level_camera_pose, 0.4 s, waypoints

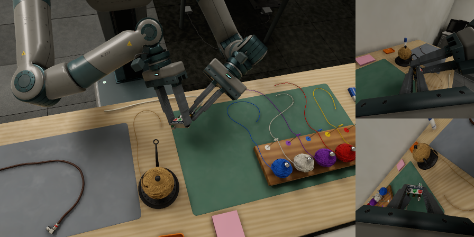R 31 610 323, 34 68 -65, -68 65 33, 54. L 68 598 337, -66 40 -63, -75 -32 58, 11. Base. Camera 1519, 4 88 48, 100 -4 0
R508653331534568435432565533054 L517650334434540437425468558011 B500500500

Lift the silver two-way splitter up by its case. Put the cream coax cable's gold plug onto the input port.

R508653331534568436432565533044 L517650334433539437426468559000
